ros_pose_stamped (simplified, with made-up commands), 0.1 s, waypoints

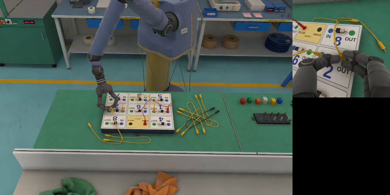R 251 -933 70, 58 -17 -80, -54 -81 -22, 1, tips 0 -12 159, 15 12 161, -15 10 158. Base. Camera 1166 -1550 1194, -50 53 -68, 71 70 2
pose: {position: {x: 0.2515, y: -0.9333, z: 0.0698}, orientation: {x: -0.897, y: 0.308, z: -0.318, w: 0.014}}
gripper: {position: 0.0009}
thumb: {thumb_x: 0.0000, thumb_y: -0.0124, thumb_z: 0.1588}
index: {index_x: 0.0152, index_y: 0.0120, index_z: 0.1610}
middle: {middle_x: -0.0152, middle_y: 0.0099, middle_z: 0.1583}
base: {forward: 0.0000, left: 0.0000, turn_left: 0.000}

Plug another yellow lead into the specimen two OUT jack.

pose: {position: {x: 0.2505, y: -0.9334, z: 0.0681}, orientation: {x: -0.896, y: 0.308, z: -0.318, w: 0.017}}
gripper: {position: 0.0000}
thumb: {thumb_x: 0.0000, thumb_y: -0.0061, thumb_z: 0.1538}
index: {index_x: 0.0152, index_y: 0.0011, index_z: 0.1550}
middle: {middle_x: -0.0152, middle_y: 0.0147, middle_z: 0.1616}
